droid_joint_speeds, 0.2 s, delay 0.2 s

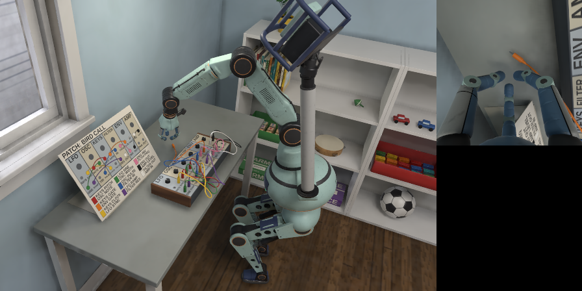R joints -2 23 95 -21 46 -98, 531 -40 817, 12 -24 -96, -40 88 -27, 18, tips 0 -17 146, 15 8 147, -15 8 147. Torso joints 122. Base. Camera 186 1343 1787, 6 -81 -58, -99 -12 7

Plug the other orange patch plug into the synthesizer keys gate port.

[0.08, 0.01, 0.28, -0.09, -0.30, 0.06, 0.87, 0.000, 0.000, 0.000, 0.000, 0.000, 0.000, 0.000, 0.000, 0.000, 0.000, 0.000, 0.000, 0.00]
